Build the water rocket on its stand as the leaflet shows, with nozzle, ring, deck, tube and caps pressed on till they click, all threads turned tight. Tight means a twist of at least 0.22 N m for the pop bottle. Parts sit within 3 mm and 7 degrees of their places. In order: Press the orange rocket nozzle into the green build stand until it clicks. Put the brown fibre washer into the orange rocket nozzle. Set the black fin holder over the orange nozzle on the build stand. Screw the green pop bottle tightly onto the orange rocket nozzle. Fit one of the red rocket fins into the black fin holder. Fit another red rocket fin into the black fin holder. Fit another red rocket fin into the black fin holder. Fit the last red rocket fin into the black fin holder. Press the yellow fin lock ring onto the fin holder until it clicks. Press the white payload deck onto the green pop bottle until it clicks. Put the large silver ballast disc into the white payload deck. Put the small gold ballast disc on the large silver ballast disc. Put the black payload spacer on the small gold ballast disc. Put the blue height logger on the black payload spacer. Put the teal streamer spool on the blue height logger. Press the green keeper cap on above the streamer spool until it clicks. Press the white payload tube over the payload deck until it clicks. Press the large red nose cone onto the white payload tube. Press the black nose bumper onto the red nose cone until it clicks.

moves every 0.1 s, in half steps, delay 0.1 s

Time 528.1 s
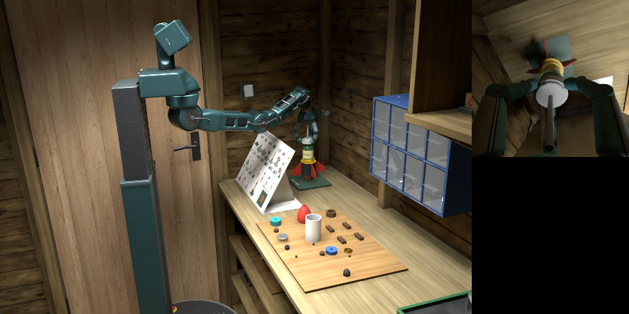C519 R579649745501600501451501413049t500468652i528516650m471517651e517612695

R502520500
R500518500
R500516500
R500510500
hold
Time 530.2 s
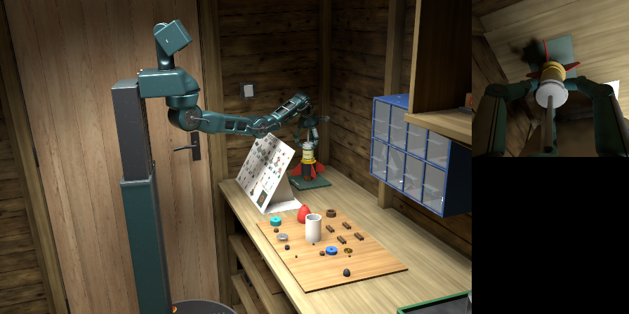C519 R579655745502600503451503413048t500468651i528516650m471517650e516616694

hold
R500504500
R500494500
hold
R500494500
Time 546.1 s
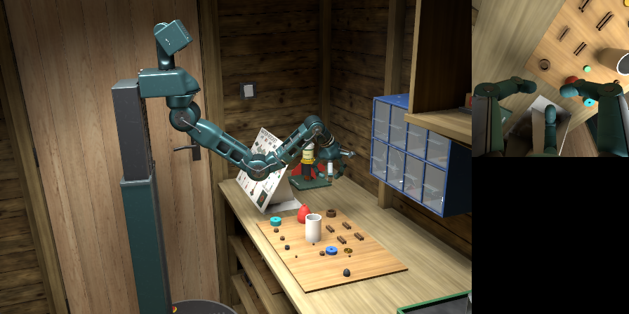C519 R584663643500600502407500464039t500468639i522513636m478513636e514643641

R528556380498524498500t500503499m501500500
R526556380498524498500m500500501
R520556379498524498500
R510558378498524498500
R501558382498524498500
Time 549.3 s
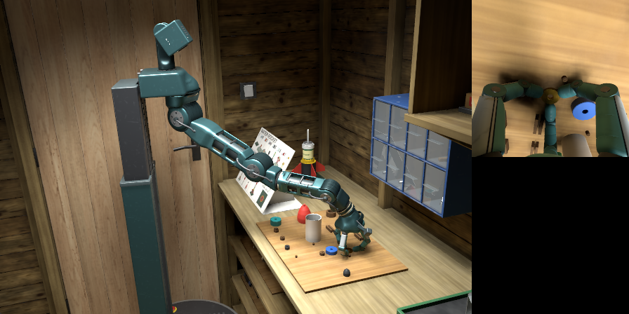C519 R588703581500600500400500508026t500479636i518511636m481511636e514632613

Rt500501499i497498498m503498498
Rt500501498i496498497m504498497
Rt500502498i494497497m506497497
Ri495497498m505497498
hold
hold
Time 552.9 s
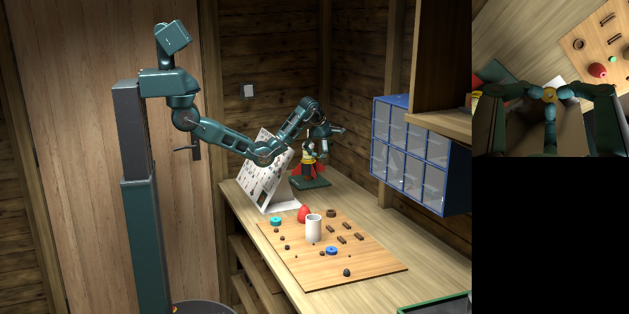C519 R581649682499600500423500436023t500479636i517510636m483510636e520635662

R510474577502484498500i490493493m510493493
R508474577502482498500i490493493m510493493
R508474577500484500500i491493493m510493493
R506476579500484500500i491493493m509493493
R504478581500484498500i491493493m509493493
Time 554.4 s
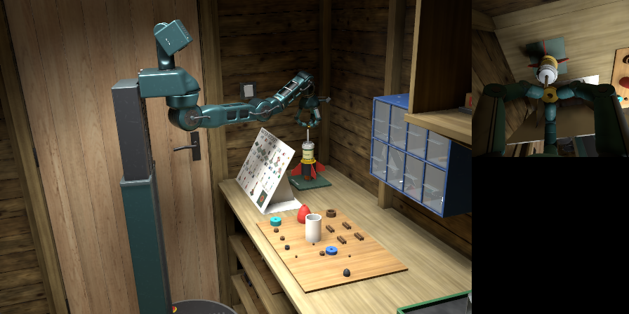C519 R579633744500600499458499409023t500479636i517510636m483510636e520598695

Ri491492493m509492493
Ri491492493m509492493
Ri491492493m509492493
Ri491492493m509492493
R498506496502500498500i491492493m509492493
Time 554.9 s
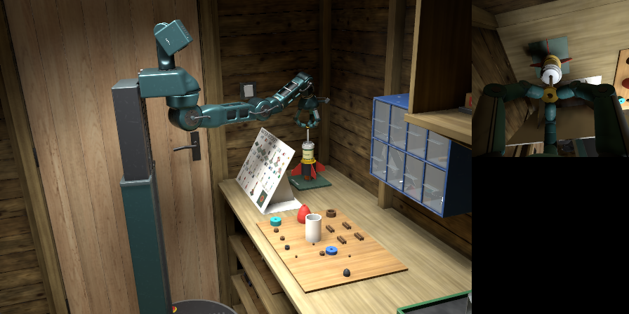C519 R579634745500600500459500409023t500479636i517510636m483510636e520598695

R496512494506500496500i491492493m509492493
R498516494i491492493m509492493
R500516496i491492493m509492493
R498520500i491492493m509492493
R498528500i491492493m509492493
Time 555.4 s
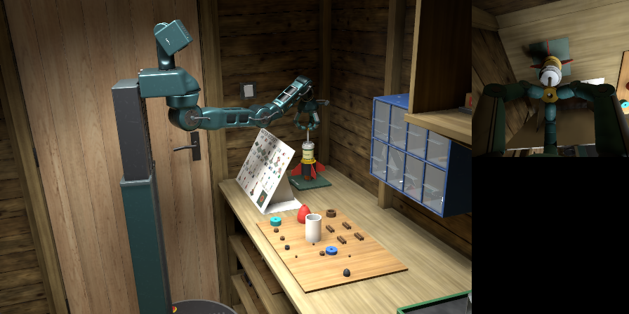C519 R579637744501600503458503409023t500479636i517510636m483510636e519605694

R500540500i491492493m509492493
R500548500i491492493m509492493
R500546500i491492493m509492493
R500536500i491492493m509492493
R500526502i491492493m509492493
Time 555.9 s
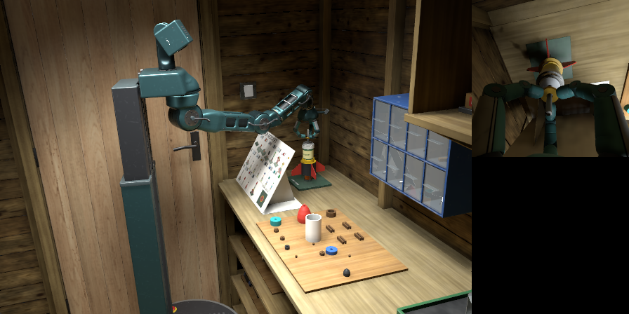C519 R579648745501600503459503409023t500479636i517510636m483510636e518612693

R500518502i491492493m509492493
Ri491492493m509492493
Ri491492493m509492493
Ri491492493m509492493
Ri491492493m509492493
R500500500t500506496i493494495m507494495
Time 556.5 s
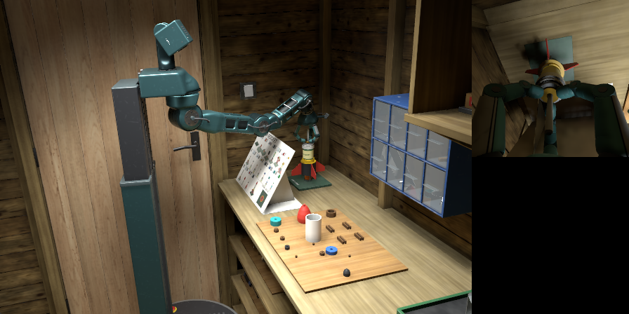C519 R579652745501600503459503409023t500479636i517510636m483510636e517614693

Rt500502499i498498499m502498499
R500502500t500499500i501500500m499500500
Rt500498500i501501500m499501500
R500498500t500497500i502501500m498501500
R500478500t500497500i503502500m497502500
R500454498t500494500i507504500m494504500
R500434498
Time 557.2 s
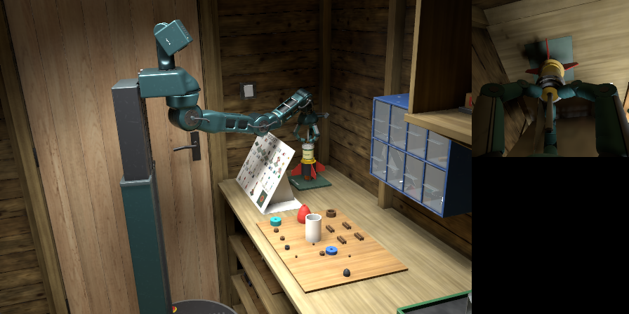C519 R579650745501600503459503409028t500476636i519511636m481511636e518613693

R500422500
R498430500m498501500
R498450500
R500476500
R502492500
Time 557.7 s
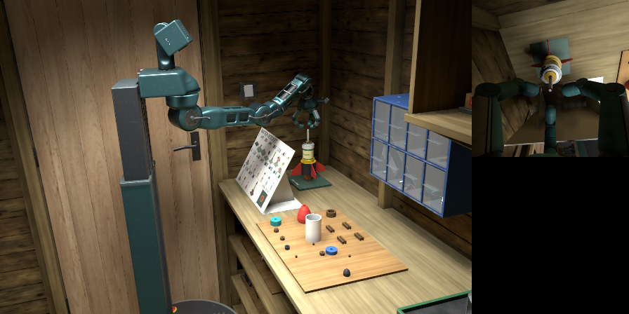C519 R578633745501600503459503409040t500471636i525514636m476514636e520603695

hold
hold
hold
Rt500494506i506503506m494503506
Rt500479514i521512515m479512515
Rt500461516i532519516m467519516
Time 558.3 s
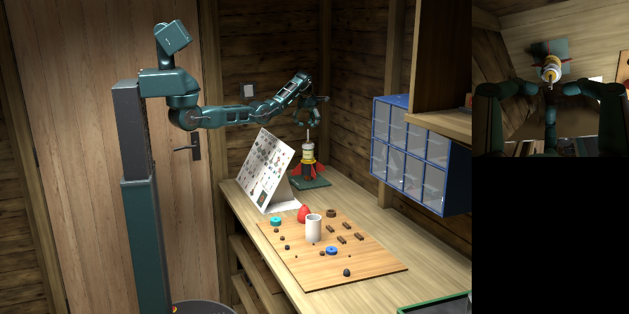C519 R579632745501600503459503409048t500467640i528516640m472516640e520601695

Rt500455509i537521509m463521509
Rt500467501i529517501m471517501
Rt500483498
Rt500494499i507504499
hold
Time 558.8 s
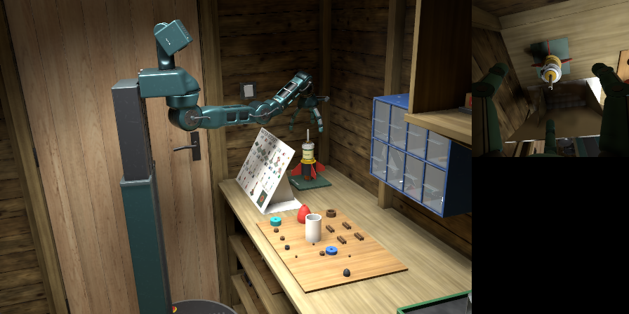C519 R579632745501600503459503409148t500416652i572541653m428542653e520601695

hold
R500498500
R500488500e500488500
R500470500e498472500
R498456500e500460502
R498450500e500454502
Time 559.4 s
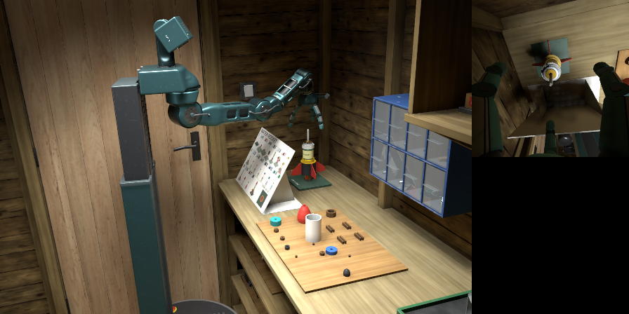C519 R579627745501600503459503409148t500415652i573542653m427542652e520598695

R500454500e498456502
R500462500e500462500
R500470498e500470500
R500470500e500470500
R500472500e498472500
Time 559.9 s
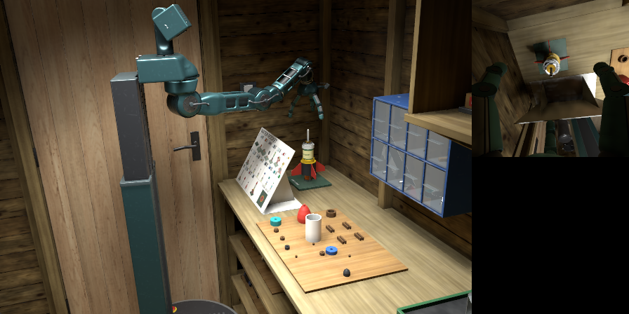C519 R579616745501600503459503409148t500415652i573542653m427542652e520587695

R500482500e496480498
hold
hold
hold
hold
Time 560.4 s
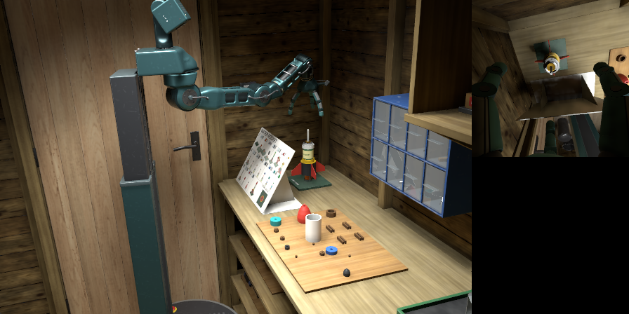C519 R579613745501600503459503409148t500415652i573542653m427542652e520583695

hold
B500500507
B500500522
R498500502 B500500536
B500500538
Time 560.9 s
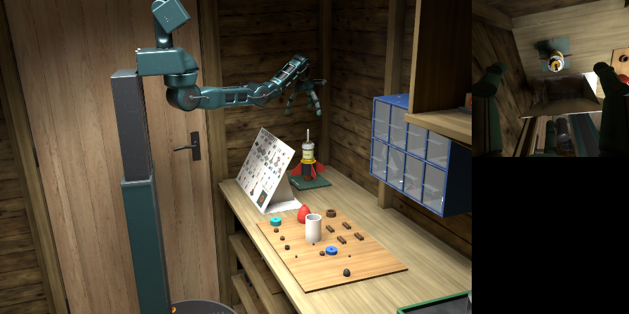C519 R575613751501600503462503407148t500415652i573542653m427542652e518583697

B500500526
hold
R504498494
hold
hold
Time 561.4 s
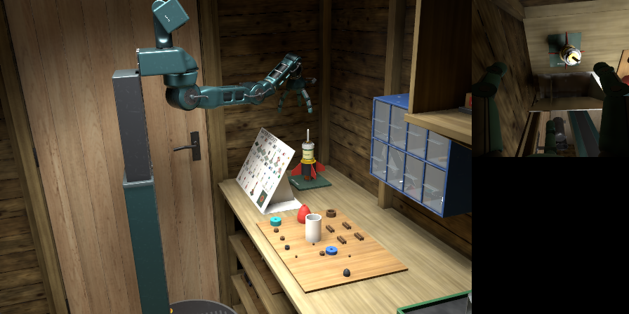C519 R567613760501600503468503405148t500415652i573542653m427542652e514583704

hold
hold
hold
hold
hold
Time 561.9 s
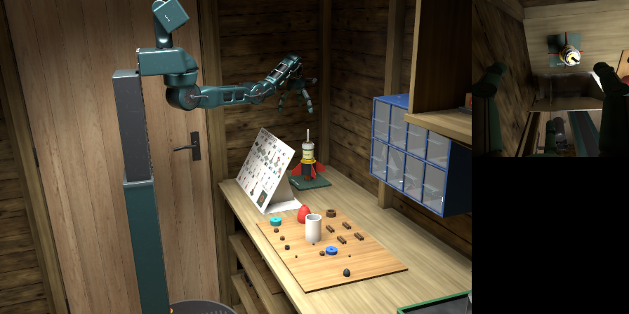C519 R568613760501600503468503405148t500415652i573542653m427542652e514583704

R514506481500504500500t500506500i496497500m505497500
R527512460500508500500t500511500i491495500m510494500
R543520433500512500500t500512500i490494500m511494500
R555528410500514502500t500509500i491495500m510494500
R559532392500516502500t500506500i491495500m510494500
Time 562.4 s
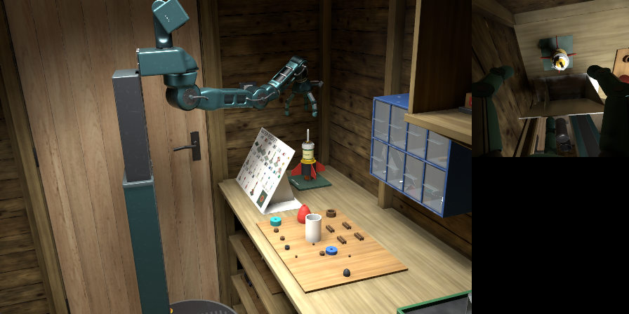C519 R575617749501600503462503408128t500428653i563536653m438536653e517586699

R555532384500518500500t500505500i491495500m510494500
R548534381500520500500t500505500i491495500m510494500
R542534381500520500500t500507500i491495500m510494500
R534534378500520502500t500508500i491495500m510494500
R528532374498520502500t500508500i490495500m510494500
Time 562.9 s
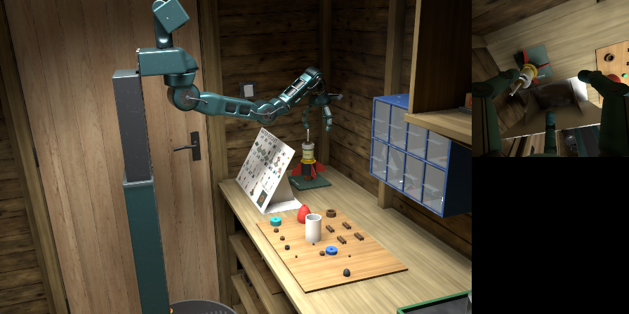C519 R588626717501600503446503416099t500437653i550529653m453527652e523598681

R522532373498518500500t500508500i490494500m510494500
R514532371500518500500t500509500i490494500m510494500
R506532372500520502500t500509500i490494500m510494500
R498532371498520502500t500510500i489494500m511494500
R490532373498520500500t500512500i489494500m505497500
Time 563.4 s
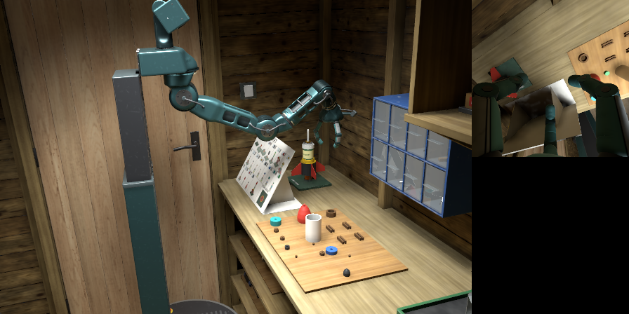C519 R593635681501600503431503428067t500451653i535520653m468518653e524609662

R484532374500520500500t500512500i495497500m505497500
R476532374500520502500t500513500i495497500
R468530375498520502500t500502499i496497499m504498499
R460530378498522500500t500505498i490494497m509495497
R451530382498522500500t500502500i499499500m501500500
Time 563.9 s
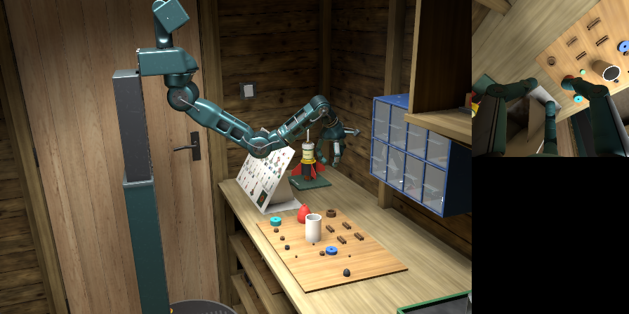C519 R586643646501600502418502443044t500466652i525514653m476514652e517621644

R445528385498520502500t500507499i495497498m504497499
R437528389498520502500t500500501i504502501m496503502
R428528392500522502500t500501501m496502501
R422528397500524502500t500500501
R415526405498524500500
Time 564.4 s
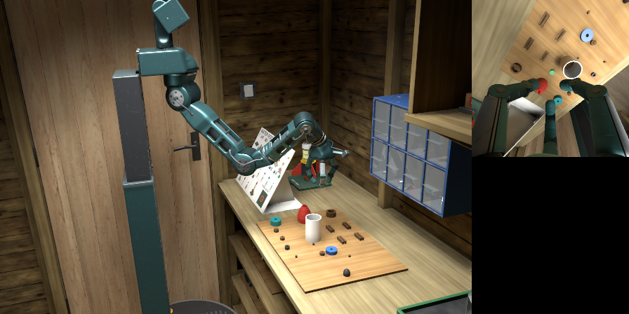C519 R569651615501600502408502461040t500470653i524514652m476514652e504632629

R407528410498522502500
R406532420498522502500
R411542431500520502500
R428570446500516502500
R447596462500512502500
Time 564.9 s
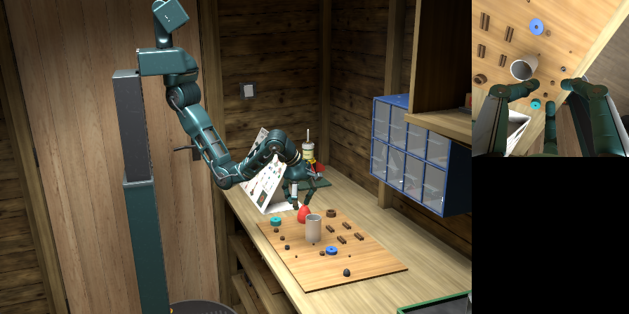C519 R544662593501600501402501481041t500471653i525514652m475515653e486642622

R464608479498508502500
R477606492498506500500
R486582499
R490554501
R496526502498500500500
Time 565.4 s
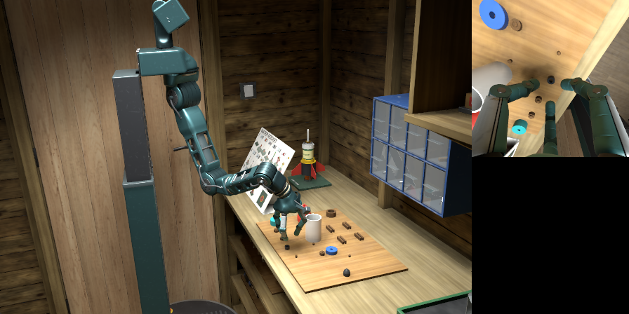C519 R536687589500600501401501486041t500471653i525514652m475515653e473650628

R500508500
hold
hold
R500520504t500503500i498499500m503499500
R498540506t500506500i496498500m504497500
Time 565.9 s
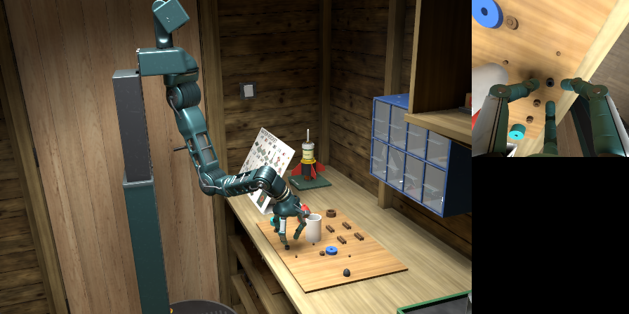C519 R536690589501600500401501487041t500471653i525514652m475515653e471650629

R498542504
R500532502t500506500i496498500m505497500
R500518502t500506500i496498500m504497500
R500506500t500506500i496498500m505497500
Rt500506500i496498500m505497500
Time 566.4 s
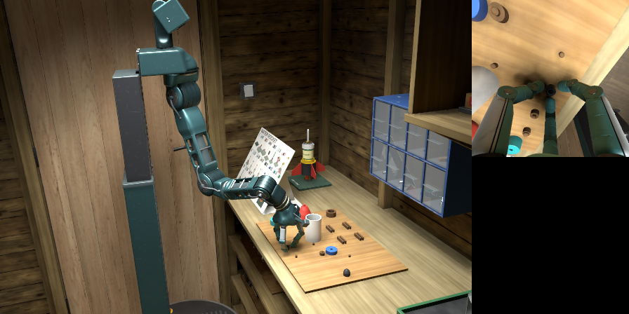C519 R536698590500600500401501487026t500480653i519511652m481511653e470651631

Rt500506500i496498500m505497500
Rt500506500i496498500m505497500
Rt500506500i496497500m505497500
R500496500t500502499i498499499m502499499
R502478500t500505497i493496496m507496496
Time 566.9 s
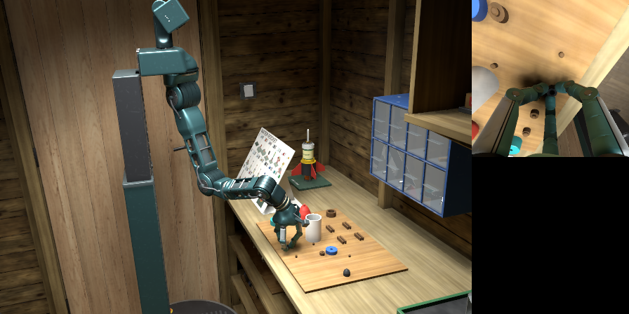C519 R535698590501600500401501487014t500487654i516509653m486508654e470651631

R506454500t500509494i488493493m512493492
R516426505500498500500t500511494i486492492m514492491
R527408512500494500500
R550414526502490502500m513493493
R573432544502486502500
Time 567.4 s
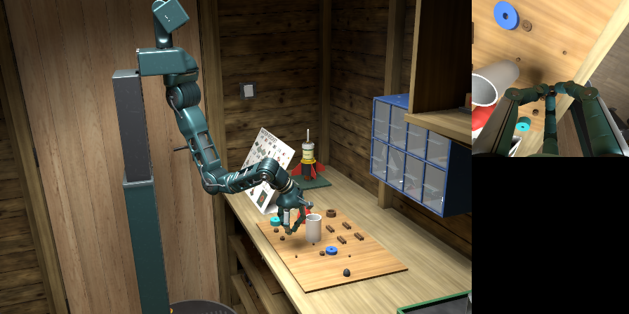C519 R540681592501600500401501483012t500488652i515508652m487507652e474649628

R589452561500482502500
R596466574500480500500
R594472582500480500500
R589472589502480500500
R583470595502480498500
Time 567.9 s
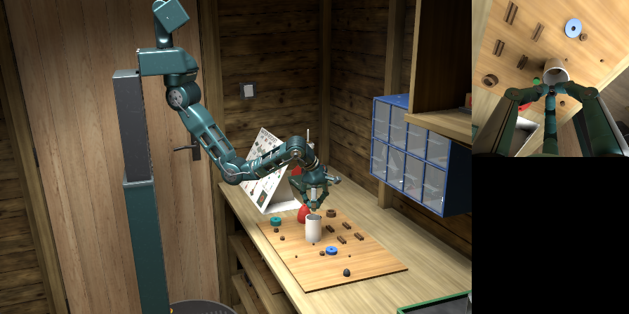C519 R565669610499600500406499466012t500488652i515508652m487507652e493641629

R576468598500482498500
R568466604500482500500
R559466609500482500500
R553466613500482498500
R547464616500482498500
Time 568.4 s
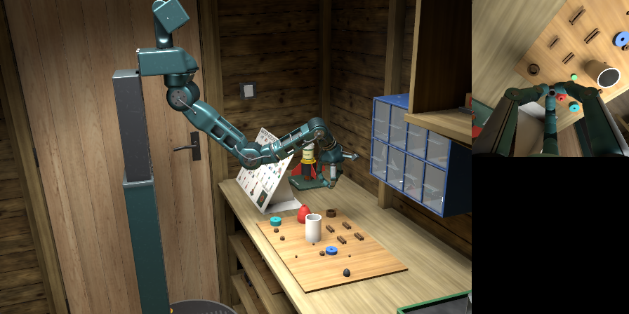C519 R584660639499600500413499450012t500488652i514508652m487507652e509630639

R539464617502482498500
R531464619502482498500
R522462620500482500500
R516462622500482500500
R510462621500484498500
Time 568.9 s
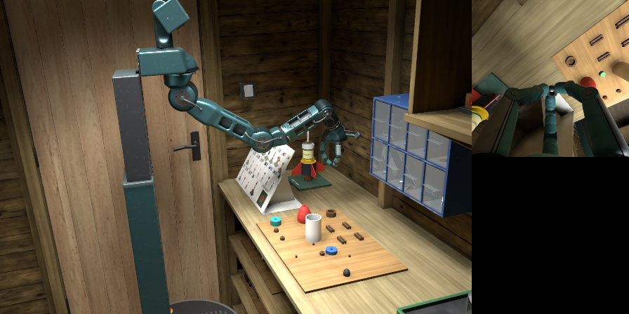C519 R593650672499600500423499436012t500488652i514508652m487507652e519619655

R502460623500484498500
R494460622502482500500
R488460621502482500500
R480460621500484498500
R474460620500484498500
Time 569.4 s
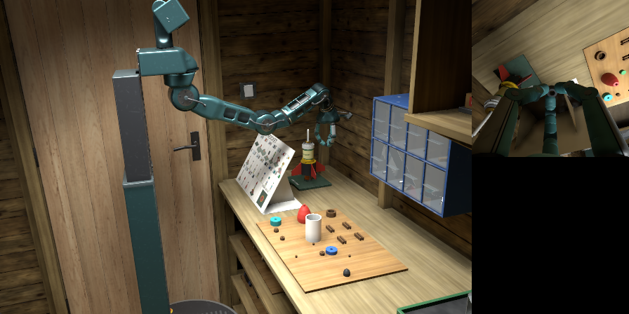C519 R592639706499600500435499424012t500488652i514508652m487507652e523607672

R468460620502484500500
R463460615502484500500
R459466605500484498500
R461476591500486498500
R469490566502490500500
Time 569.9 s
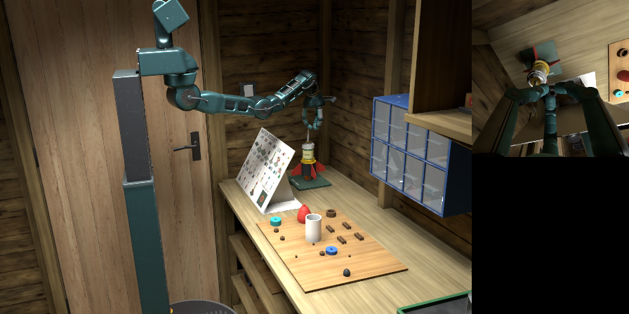C519 R583630737500600500447500415012t500488652i514508652m487507652e520595690

R479504540502494500500
R491506517
hold
hold
hold
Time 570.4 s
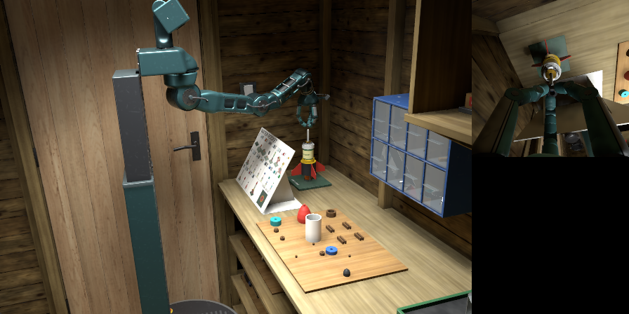C519 R579630745500600500451500413012t500488652i514508652m487507652e517593696

R502508500500500502500
R502518500
R502520500500500502500
R502522500i486492492m514494493
R502532500m514494493
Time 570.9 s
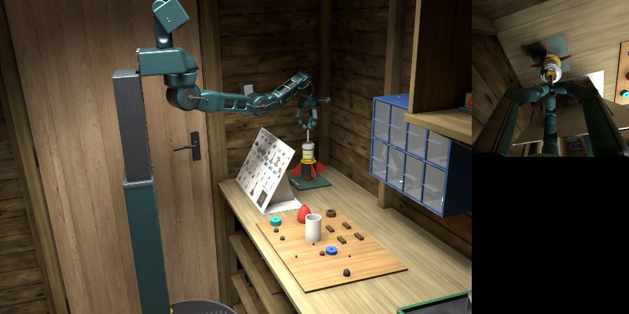C519 R579633745499600500451499413012t500488652i514508652m487507652e518593696

R500546500m514494493
R500550500m514494492
R500546500m514494492
R500534502498500500500m514494492
R500522502m514494493
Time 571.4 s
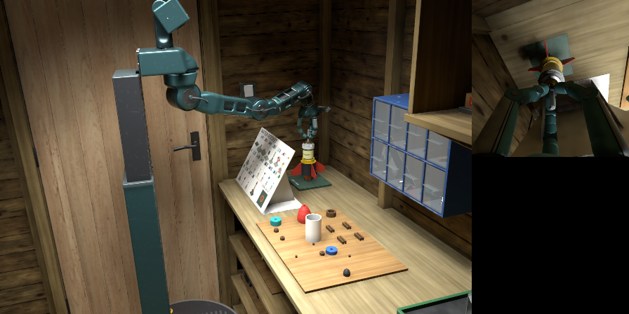C519 R579645745498600500451499413012t500488652i514508652m487507652e517597695

R500510502m514494493
Rm514494493
Rm514494493
Rm514494493
Rt500507497i489494495m511495495
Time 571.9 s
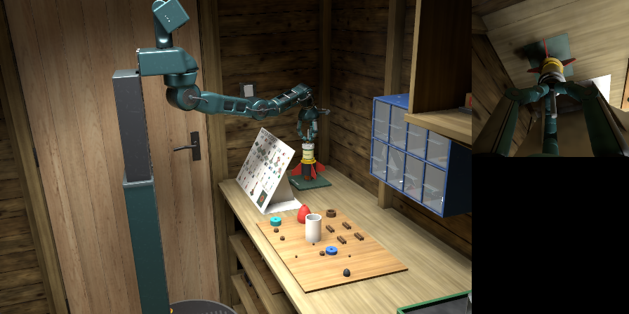C519 R579647746498600499451499413012t500488652i514508652m487507652e516597695

R500500500t500502499i496498498m504498498
R500502500t500499500i501500500m499500500
Rt500499500i501501500
Rt500498500i501501500m499501500
Rt500498500i502501500m498501500
Rt500493500i505503500m495503500
